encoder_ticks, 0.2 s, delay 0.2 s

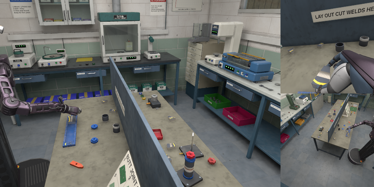R joints 5 65 -29 98 52 -18 73, 491 -298 92, 31 66 -68, 88 -47 -6, 32, tips 13 8 104, 12 69 105, 5 38 53, -9 36 47, -18 35 42. Torso joints 783. Base. Camera 272 -1687 812, 45 80 -40, 87 -49 -1
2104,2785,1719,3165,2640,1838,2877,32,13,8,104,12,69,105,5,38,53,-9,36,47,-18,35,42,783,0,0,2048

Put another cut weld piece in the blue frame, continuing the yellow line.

2239,2893,1475,3138,3011,1975,2582,17,15,28,101,15,49,102,5,38,53,-9,36,46,-18,35,42,783,0,0,2048
